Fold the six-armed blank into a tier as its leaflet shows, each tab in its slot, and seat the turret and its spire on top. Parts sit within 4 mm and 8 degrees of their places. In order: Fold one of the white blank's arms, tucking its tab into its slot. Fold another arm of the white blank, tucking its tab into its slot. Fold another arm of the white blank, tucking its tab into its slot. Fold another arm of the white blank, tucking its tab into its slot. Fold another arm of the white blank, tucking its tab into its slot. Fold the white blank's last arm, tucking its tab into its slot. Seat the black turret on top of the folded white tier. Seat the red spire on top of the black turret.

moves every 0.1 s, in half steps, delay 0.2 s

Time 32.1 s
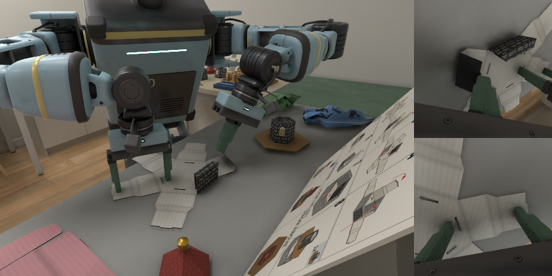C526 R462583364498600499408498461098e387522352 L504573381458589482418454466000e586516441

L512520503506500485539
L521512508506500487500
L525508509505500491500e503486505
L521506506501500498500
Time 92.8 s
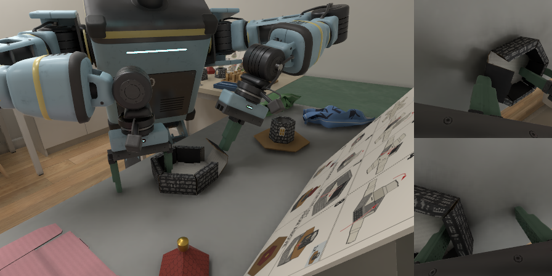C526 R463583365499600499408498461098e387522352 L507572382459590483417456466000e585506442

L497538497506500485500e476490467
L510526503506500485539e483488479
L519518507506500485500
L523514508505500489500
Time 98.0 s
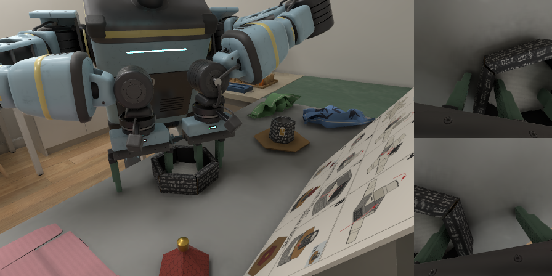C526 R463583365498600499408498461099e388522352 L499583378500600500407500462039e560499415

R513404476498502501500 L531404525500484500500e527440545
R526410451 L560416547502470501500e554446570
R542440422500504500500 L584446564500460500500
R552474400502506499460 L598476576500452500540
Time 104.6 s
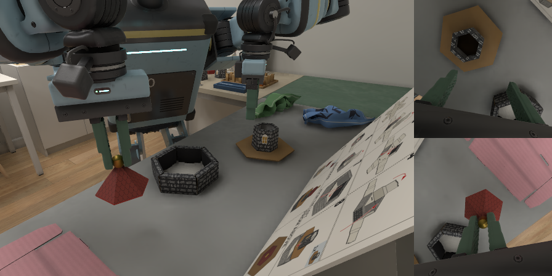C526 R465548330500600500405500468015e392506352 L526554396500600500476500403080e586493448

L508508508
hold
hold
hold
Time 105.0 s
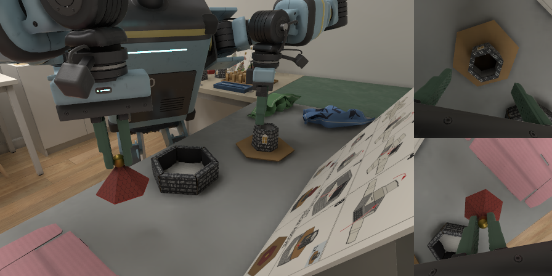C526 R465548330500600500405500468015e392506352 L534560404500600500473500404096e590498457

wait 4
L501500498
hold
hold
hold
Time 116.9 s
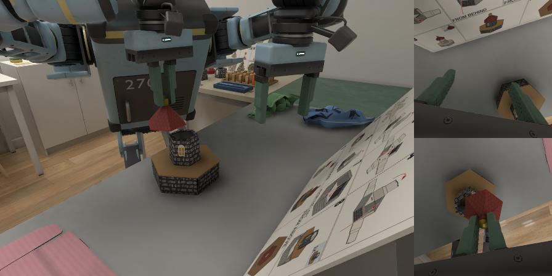C526 R479537369499600500423500437015e403498354 L533543358499600500407499463086e571495426

R513516512501496498500
hold
R500500500
L500500500
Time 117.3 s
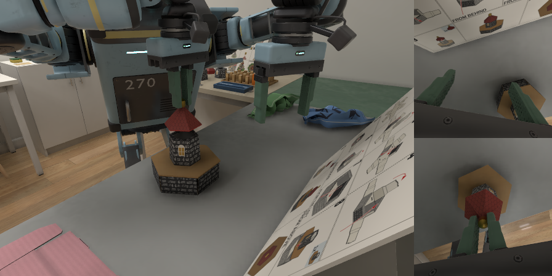C526 R485541374500600500427500432015e411500355 L533543358500600500407500463086e571495426

hold
hold
R501500498
R502500499
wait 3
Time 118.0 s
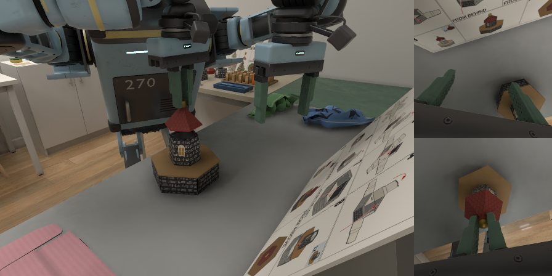C526 R485541374500600500427500432015e411500355 L533543358500600500407500463086e571495426

R499516498
R497532495
R497532497
R498522499500502500500
R500510500
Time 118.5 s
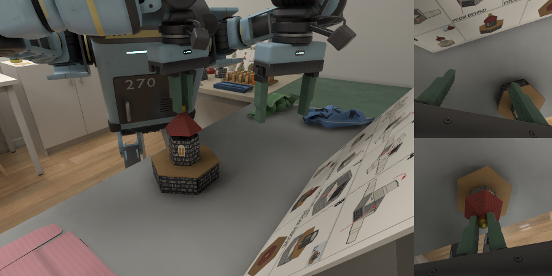C526 R485544373500600500427500432015e411502354 L533543358500600500407500463086e571495426

hold
hold
R500506500500500500523
hold
hold
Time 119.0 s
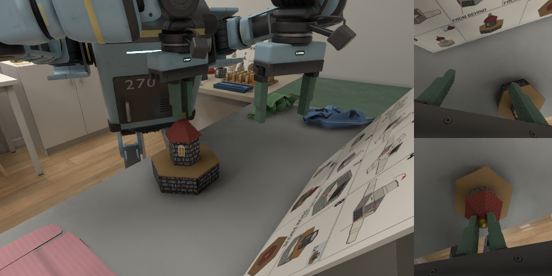C526 R485546373500600500426500433015e410503354 L533543358500600500407500463086e571495426

hold
hold
hold
R498478501
R491438502
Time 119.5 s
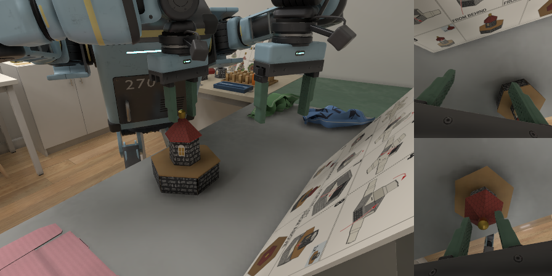C526 R485547373500600500426500433038e410503354 L533543358500600500407500463086e571495426

R465426507
R423448519e432470498
R396474524500500500503e405474499
R398490524e406486502
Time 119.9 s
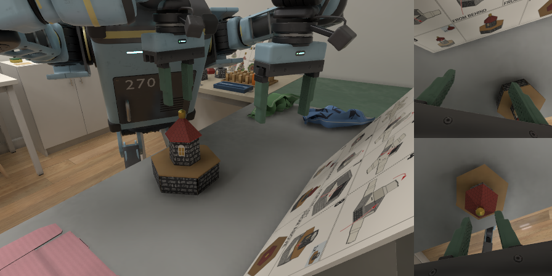C526 R482537374500600500426500433038e408498355 L533543358500600500407499463086e571495426

R427498518e433498503
R469500508
hold
R500502500
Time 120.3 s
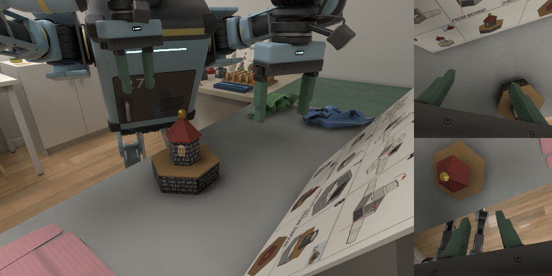C526 R461533379501600500426500433041e389495355 L533543358500600500407500463086e571495426

hold
hold
hold
hold
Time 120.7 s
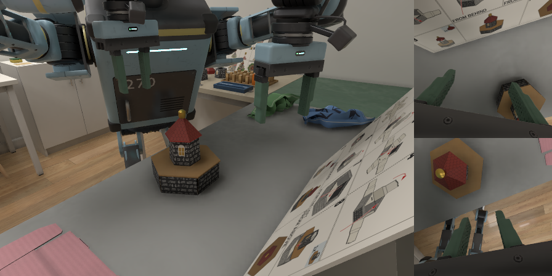C526 R461534379500600500426500433041e388495355 L533543358500600500407500463086e571495426

hold
hold
hold
hold
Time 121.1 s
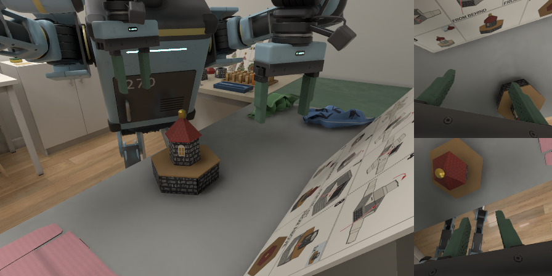C526 R460534379500600500426500433041e388495355 L533543358500600500407500463086e571495426

hold
hold
hold
hold
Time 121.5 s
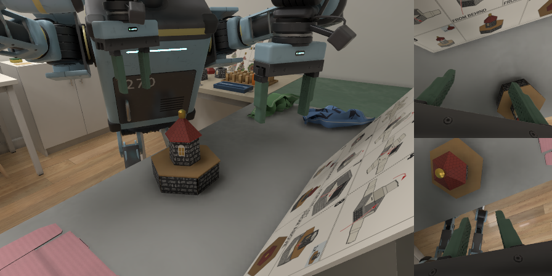C526 R460534379500600500426500433041e388495355 L533543358500600500407500463086e571495426

done
